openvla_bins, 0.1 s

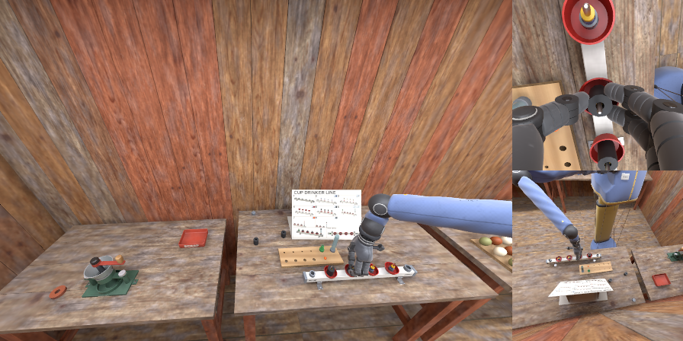R 453 450 799, -2 88 48, -13 47 -87, 18, tips 0 -21 176, 15 17 177, -15 22 178. Base. Camera 884, -1 -87 -50

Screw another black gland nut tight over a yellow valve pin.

128 128 128 128 160 145 6 128 128 128 128 128 128 128 128 128 128 128 128
